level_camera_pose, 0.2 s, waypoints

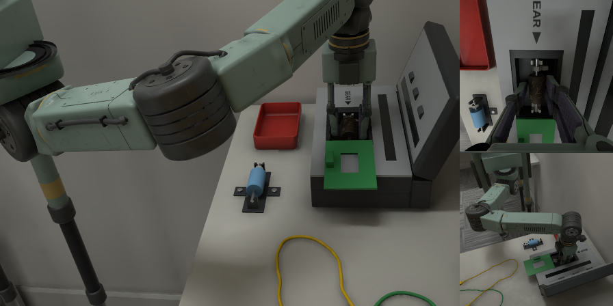R 152 475 795, 0 100 0, 98 0 -17, 34. Camera 544, -7 54 84, 99 12 0
R538619449500600500598500483034

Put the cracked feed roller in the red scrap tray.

R538619449500600500598500482000
